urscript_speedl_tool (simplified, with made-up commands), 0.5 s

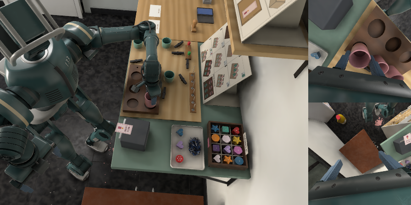R -299 715 208, 0 100 0, 48 0 88, 110. L 23 936 627, 1 100 0, -36 0 93, 55. Base. Camera 1031, 3 84 54, 100 -4 0

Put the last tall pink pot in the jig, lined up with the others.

right: speedl(in_tool([0.000, 0.000, 0.000, 0.00, 0.00, 0.00]), a=5)
right: rq_move(0)
left: speedl(in_tool([0.003, 0.000, 0.009, 0.00, 0.00, 0.00]), a=5)
left: rq_move(142)
set_base([0.000, 0.000, 0.000])
